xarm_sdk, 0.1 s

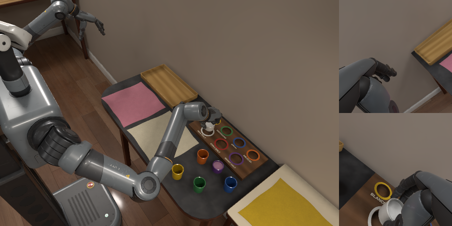R 700 -264 75, 13 1 -99, 99 3 13, 41, tips 17 18 123, 26 74 125, 6 76 124, -13 42 57. L 447 411 272, 0 0 -100, -100 0 0, 96, tips 17 13 122, 29 -106 123, 6 -107 125, -18 -107 121. Base. Camera 78 -755 965, 42 53 -74, 82 -58 4
right.set_servo_cartesian([699.8, -263.7, 74.7, 172.7, -0.3, 91.9])
right.set_gripper_position(359)
right.move_thumb(17.0, 17.8, 123.3)
right.move_index(26.0, 73.9, 124.6)
right.move_middle(5.6, 75.8, 124.4)
right.move_ring(-13.5, 42.2, 57.1)
left.set_servo_cartesian([446.7, 410.9, 271.8, 180.0, 0.0, -90.0])
left.set_gripper_position(850)
left.move_thumb(16.8, 12.6, 122.0)
left.move_index(29.1, -106.0, 123.5)
left.move_middle(5.6, -106.9, 124.6)
left.move_ring(-18.0, -107.0, 121.0)
base.move(0.0, 0.0, 0.0)

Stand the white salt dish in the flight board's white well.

right.set_servo_cartesian([698.8, -264.2, 71.8, 173.7, -0.5, 91.6])
right.set_gripper_position(231)
right.move_thumb(18.7, 33.3, 120.6)
right.move_index(25.1, 65.9, 122.7)
right.move_middle(5.6, 69.4, 122.3)
right.move_ring(-13.2, 41.4, 57.5)
left.set_servo_cartesian([446.3, 410.8, 272.0, 180.0, 0.0, -90.0])
